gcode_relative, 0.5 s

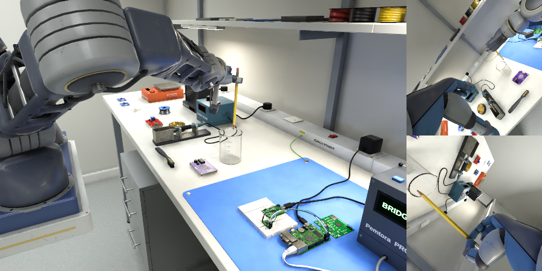R 731 -111 1160, 97 6 -25, -6 100 -2, 0, tips 15 28 90, 17 42 91, 5 38 53, -9 36 47. L 485 65 1245, 0 0 -100, -100 0 0, 81, tips 13 10 103, 18 -89 104, 3 -89 105, -11 -90 102. Camera 295 -781 1325, 40 83 -38, 90 -45 -2

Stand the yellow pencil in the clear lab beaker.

T1 G91 G1 X4.3 Y29.4 Z-8.9 A0.4 B-0.1 C2.3 S0.0
T2 G91 G1 X0.3 Y0.2 Z-0.1
